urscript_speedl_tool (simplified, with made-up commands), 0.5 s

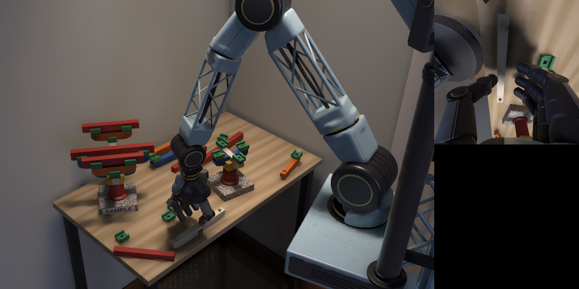R -51 1163 1328, 6 99 14, -73 -5 68, 35, tips 0 -31 176, 30 28 178, 0 28 178, -30 28 178. Camera 1226, 1 56 83, 100 -1 0

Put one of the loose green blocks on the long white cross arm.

speedl(in_tool([-0.039, 0.198, -0.017, 0.06, 0.24, -0.28]), a=5)
rq_move(183)
set_thumb([0.000, 0.000, 0.000])
set_index([0.000, 0.000, 0.000])
set_middle([0.000, 0.000, 0.000])
set_ring([0.000, 0.000, 0.000])
